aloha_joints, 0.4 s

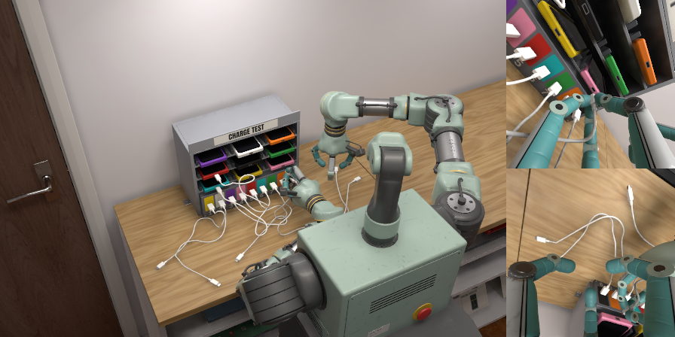R joints 93 39 -95 93 124 -104 1, 535 -221 120, 0 0 -100, 9 100 0, 48, tips 0 -32 133, 27 16 133, -27 16 132. L joints 36 -6 -69 88 -21 -91 -79, 590 -107 105, 100 0 -9, 9 0 100, 1, tips 0 14 145, 5 -3 146, -4 -3 145. Torso joints 392. Base. Camera -544 495 1253, 69 -30 -66, -42 -91 -3
[0.630, -0.096, -1.200, 1.535, -0.371, -1.593, -1.385, 0.01, 0.000, 0.014, 0.145, 0.005, -0.003, 0.146, -0.004, -0.003, 0.145, 1.616, 0.688, -1.666, 1.628, 2.166, -1.812, 0.024, 0.34, 0.000, -0.032, 0.133, 0.027, 0.016, 0.133, -0.027, 0.016, 0.132, 0.392, 0.000, 0.000, 0.000]

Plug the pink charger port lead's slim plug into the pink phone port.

[0.671, -0.120, -1.173, 1.466, -0.327, -1.576, -1.395, 0.34, 0.000, -0.020, 0.119, -0.033, 0.019, 0.100, 0.034, 0.020, 0.100, 1.616, 0.688, -1.666, 1.629, 2.166, -1.812, 0.025, 0.34, 0.000, -0.032, 0.133, 0.027, 0.016, 0.133, -0.027, 0.016, 0.132, 0.392, 0.000, 0.000, 0.000]
